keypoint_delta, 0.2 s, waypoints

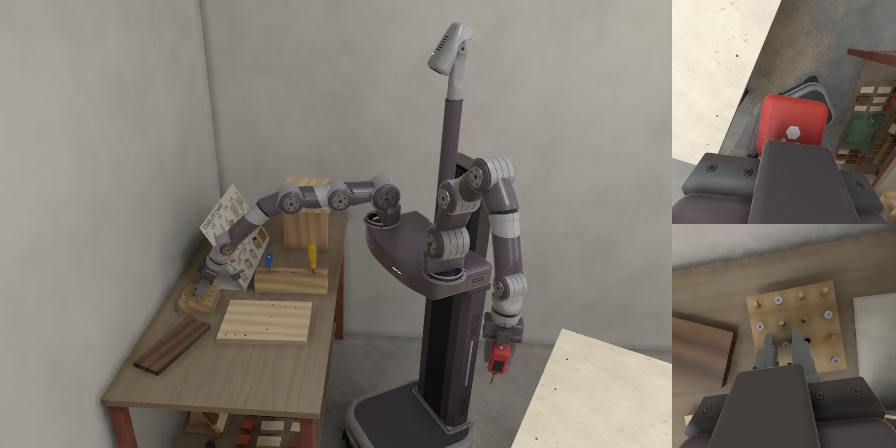R -490 1077 1595, -49 87 2, 4 0 100, 21. L 421 937 1075, 0 100 0, -97 0 25, 46. Base. Camera 1908, 0 45 89, 100 0 0

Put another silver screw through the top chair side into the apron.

R500506500500499500500499500 L500499500510500498491500503 B500500500
